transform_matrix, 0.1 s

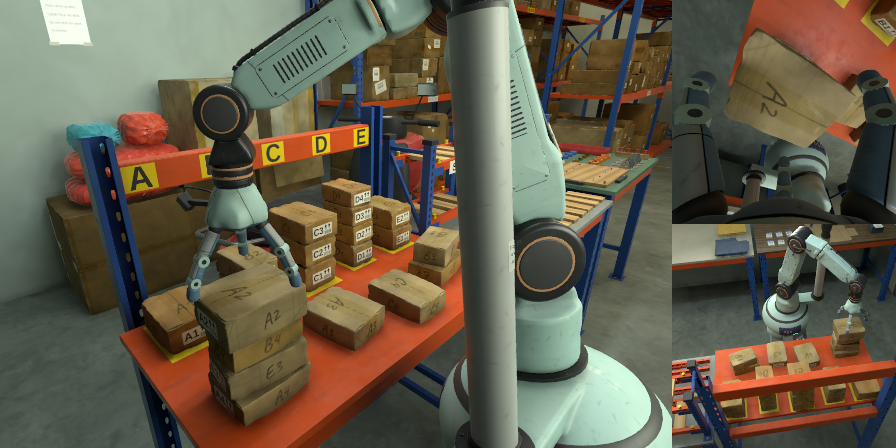R 277 301 241, 0 0 -100, 0 -100 0, 142, tips 0 -86 145, 77 45 143, -75 44 144. Base. Camera -238 573 545, 68 -63 -37, -68 -73 -2
matrix: 1.000 0.004 0.002 0.277 0.004 -1.000 -0.001 0.301 0.002 0.001 -1.000 0.241; gripper: 0.142; thumb: 0.000 -0.086 0.145; index: 0.077 0.045 0.143; middle: -0.075 0.044 0.144
base: 0.000 0.000 0.000

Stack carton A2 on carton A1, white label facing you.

matrix: 1.000 -0.002 0.001 0.276 -0.002 -1.000 -0.001 0.301 0.001 0.001 -1.000 0.217; thumb: 0.000 -0.083 0.146; index: 0.071 0.042 0.146; middle: -0.069 0.041 0.146
